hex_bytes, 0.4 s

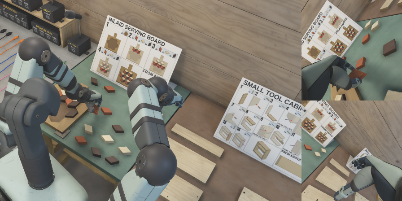R 138 811 712, 0 100 0, 67 0 74, 81, tips 13 -10 103, 18 89 104, 3 90 105, -11 90 102. L -134 1078 927, 1 100 0, -58 1 -81, 15, tips 13 -20 104, 13 -58 105, 5 -37 53, -9 -35 48. Base. Camera 1145, 8 73 68, 99 -10 0

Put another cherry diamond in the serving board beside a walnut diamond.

80B7FE7FF8008008000008008008008008008008008008008008008004D4A377EF809804B49FFB8008008008008008008007F37F58007F47F6800800800
